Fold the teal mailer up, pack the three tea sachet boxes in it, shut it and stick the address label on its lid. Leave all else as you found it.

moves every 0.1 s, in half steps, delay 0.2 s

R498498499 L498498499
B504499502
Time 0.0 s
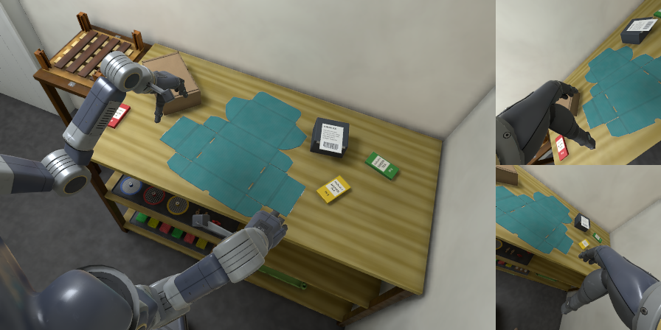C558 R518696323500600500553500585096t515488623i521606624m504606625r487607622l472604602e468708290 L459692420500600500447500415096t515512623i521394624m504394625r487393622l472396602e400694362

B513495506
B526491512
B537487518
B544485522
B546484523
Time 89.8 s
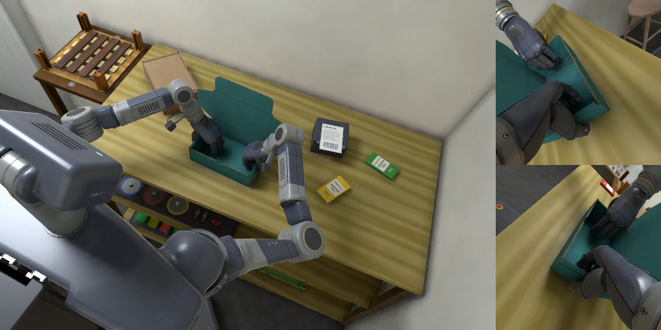C558 R524755407514599493412516545009t515535623i521558624m504559624r488559620l472559609e548709327 L479757429487599506412485544050t515486624i521421625m504420625r488420621l472418609e394710412

R496506502496500515500t504527488i500485494m500495498 Li500493501
R497506503493500520500t504525490i501486495m500496498
R499508502491500524500t503523491i500487495 Lt500499500
R499510502491500526500t503522491i499488495m500497498
R499512502491500526500t502521492i499488495m500497499
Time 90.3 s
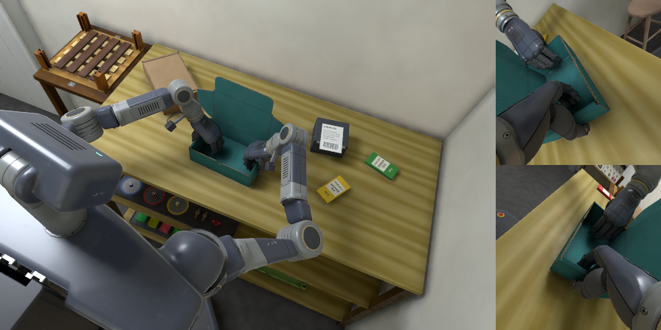C558 R524755407504599489411508544009t515535623i521558625m505559623r488559620l472559609e546710329 L479757429487599506412485544050t515485624i521420626m504420625r488420621l472418609e394710412

R499514502491500526500
R497516500490500525500t502520492i500489495
R497516500491500524500
R497518500492500519500t502519493i500489496
R494522501493498512500 Li501495500
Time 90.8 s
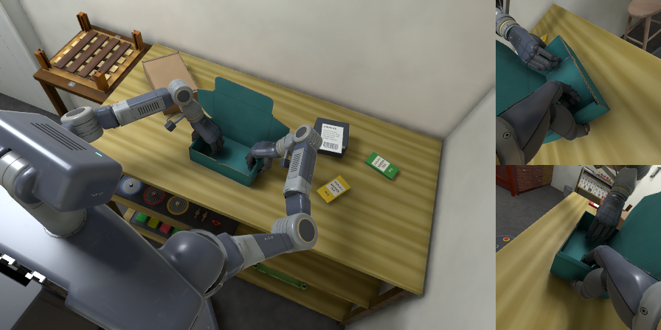C558 R525756407481596480411491545008t516536623i521558624m504559623r488559620l472559609e543710335 L479757429487599506411486544050t515485624i521420626m504420625r488420621l472418609e394710412

R492526501492498506500t501518494
R492526501492500506500t501520493i499491497m500499500
R490532499491500505500
R492534501t501520492i499493497
R490536499491502505500l501500500
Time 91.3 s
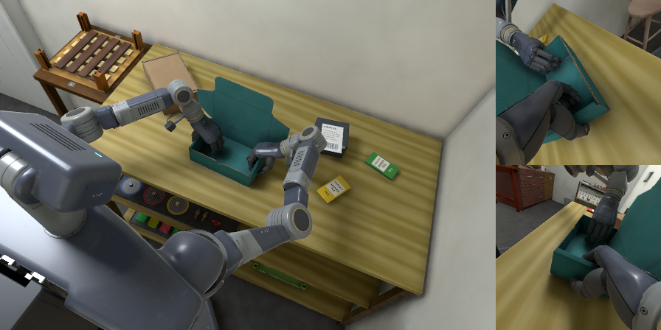C558 R525757407473593476411486544006t517536623i521555624m504557623r488558620l472559609e540708340 L479757429487599507411486544051t515485624i521420625m504420625r488420621l472418609e394710412

Lt501500500i501497500
R490534499489502507500
Li500499500
Rr500501501 Li500498500r500501500l500501500
Lt500495500i500502500m500501500r500504500l500504500
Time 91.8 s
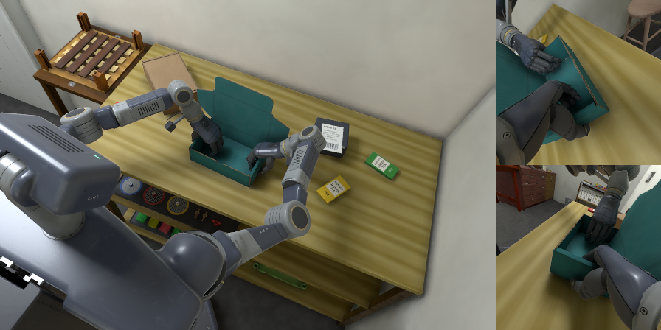C558 R525758408475594476411487543005t518536622i521555623m504557623r488558620l472559609e540708341 L479757429487599507412486544053t515486624i521418625m504420625r488420621l472418609e394710412

Lt501490499i500505500m500502499
Lt501488499i500506500m500503500
R490534499 Lt501490499
R490536499486504507500 Lt501494500i500503500m500500501
R490538499 Lt501497500i499500500m500499500
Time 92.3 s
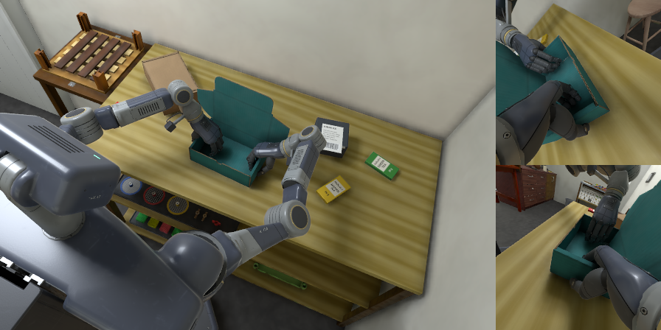C558 R525758408474594476411487543005t519536623i521555623m504557623r488558620l472559609e540708341 L479757429487599507412485544047t515483624i521420625m504422625r488424621l472422609e394710412

R490540499485502508500 Lt501498500i500499500
Lt501499500i500498500m500499500
R488540498485504506500 Lt501499500m500499500
Lt501500500
hold
